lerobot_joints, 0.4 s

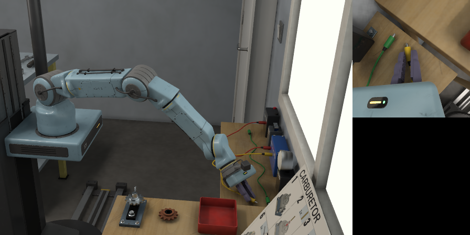R joints 24 71 15 64 82 -31 118, 797 -290 20, 58 -50 -64, -66 -75 -1, 12. Torso joints 532. Base. Camera 663 -1410 799, -8 91 -42, 99 10 2
{"j1.pos": 24.5, "j2.pos": 71.5, "j3.pos": 15.3, "j4.pos": 64.1, "j5.pos": 81.9, "j6.pos": -30.8, "j7.pos": 117.9, "grip.pos": 16, "t1.pos": 532.0, "forward.pos": 0.0, "left.pos": 0.0, "turn_left.pos": 0.0}

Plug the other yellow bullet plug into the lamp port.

{"j1.pos": 29.0, "j2.pos": 68.1, "j3.pos": 20.2, "j4.pos": 68.8, "j5.pos": 63.0, "j6.pos": -21.4, "j7.pos": 117.6, "grip.pos": 0, "t1.pos": 531.3, "forward.pos": 0.0, "left.pos": 0.0, "turn_left.pos": 0.0}
